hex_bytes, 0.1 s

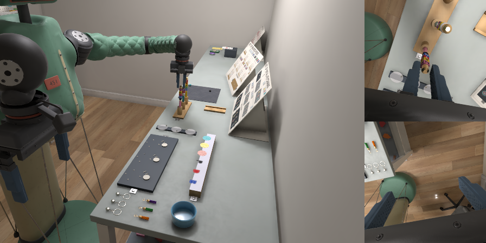R -244 335 386, 0 100 0, -23 0 -97, 110. L 15 491 1266, 0 100 0, 100 0 -4, 18. Base. Camera 1526, 2 48 87, 100 -4 0

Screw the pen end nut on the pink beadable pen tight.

8008008008008008000008028058018028027F3E32800800800
